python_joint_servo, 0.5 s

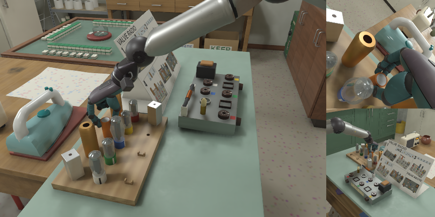R joints 23 80 43 52 -47 25 -3, 787 -20 81, 0 0 -100, 97 26 0, 22, tips 15 28 124, 23 65 125, 6 65 125, -10 41 58, -21 41 52. Torso joints 755. Base. Camera 476 513 525, 21 -80 -56, -97 -24 -1
arm.servo_j([0.407, 1.395, 0.743, 0.905, -0.818, 0.443, -0.049])
arm.gripper.move(0.022)
arm.move_thumb(0.015, 0.028, 0.124)
arm.move_index(0.023, 0.065, 0.125)
arm.move_middle(0.006, 0.065, 0.125)
arm.move_ring(-0.010, 0.041, 0.058)
arm.move_little(-0.021, 0.041, 0.052)
torso.move(0.755)
base.move(0.000, 0.000, 0.000)

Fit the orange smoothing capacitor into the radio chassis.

arm.servo_j([0.430, 1.169, 0.672, 1.064, -0.781, 0.470, 0.131])
arm.gripper.move(0.007)
arm.move_thumb(0.018, 0.054, 0.114)
arm.move_index(0.022, 0.053, 0.121)
arm.move_middle(0.006, 0.052, 0.119)
arm.move_ring(-0.011, 0.042, 0.057)
